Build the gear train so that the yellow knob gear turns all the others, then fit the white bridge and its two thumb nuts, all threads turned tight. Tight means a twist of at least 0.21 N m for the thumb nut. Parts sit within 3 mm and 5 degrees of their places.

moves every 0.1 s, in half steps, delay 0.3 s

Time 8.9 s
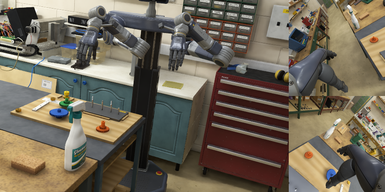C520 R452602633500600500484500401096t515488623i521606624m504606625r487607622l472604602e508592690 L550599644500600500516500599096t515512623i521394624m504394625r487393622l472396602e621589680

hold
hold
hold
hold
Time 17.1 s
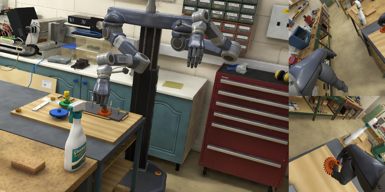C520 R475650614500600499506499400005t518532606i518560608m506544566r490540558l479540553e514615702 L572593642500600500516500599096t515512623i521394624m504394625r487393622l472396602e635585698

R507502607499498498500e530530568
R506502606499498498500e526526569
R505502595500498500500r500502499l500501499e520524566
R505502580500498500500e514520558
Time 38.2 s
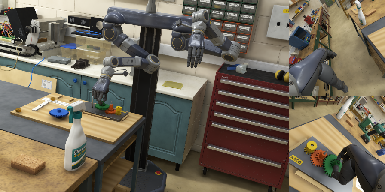C520 R466667660498600497471496404006t518532606i518560608m507545562r490543556l478542551e529625738 L572593642500600500516500599096t515512623i521394624m504394625r487393622l472396602e635585697

R499504503
hold
hold
Rt499503498i501494497
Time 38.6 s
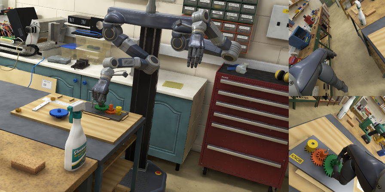C520 R466669660498600497472496404006t518532606i518560608m507545562r490543556l478542551e528626739 L572593642500600500516500599096t515512623i521394624m504394625r487393622l472396602e635585697

Rt500501499i501498499
Rt500499500i500501500
Rt500497501i500502500
R498486501t500496501i499503500
R496470500t500495500i499504500e505482482
R479454492t499494499i499507499m500499505r500499502l501498503e502478457
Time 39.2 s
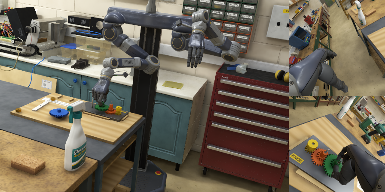C520 R466669660498600497472496404008t518531606i518562608m507545562r490543556l478542551e528626739 L572593642500600500516500599096t515512623i521394624m504394625r487393622l472396602e635585697

R459446480502502499500t499496499m500498507r500498506l500499503
R435464462m500498507r500500505l500499504
R417488451501502497500i500501500m500500506r500499503l500499502
R407500449501504497500m500500505r500500502l500500502
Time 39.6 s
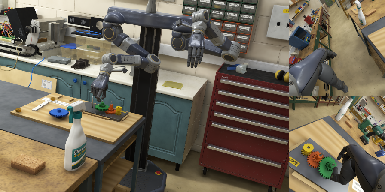C520 R462660657498600497472497404017t517524606i517569607m507544567r490541559l478541553e528622729 L572593642500600500516500599096t515512623i521394624m504394625r487393622l472396602e635585697

R406500447r500500502l500500502e433490406
R407498449500502500500r500500502e430484414
R410498450500504500500r500500502l500500502e425486423
R409500448r500500502e421486431
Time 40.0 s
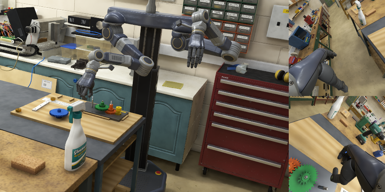C520 R440659644500600499470499405018t517524606i517570607m507543574r490541563l478540557e514621707 L572593642500600500516500599096t515512623i521394624m504394625r487393622l472396602e635584698

R412502449500502500500r500500502l501500501e422484442
R430518460500502500500r500499501e435492462
R451536472l501499501
R474538488
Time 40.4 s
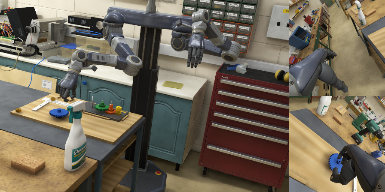C520 R423659634500600501469501405018t517524606i517570607m507543574r490541565l478540558e497618691 L572593642500600500516500599096t515512623i521394624m504394625r487393622l472396602e635585698

R493530499
R501516502
hold
hold
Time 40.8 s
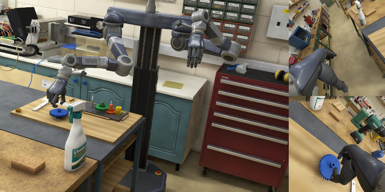C520 R416667630500600501468501405018t517524606i517570607m507543574r490540566l479539559e490620689 L572593642500600500516500599096t515512623i521394624m504394625r487393622l472396602e635585698

hold
R497512504500502500500
R498522505
R498524505
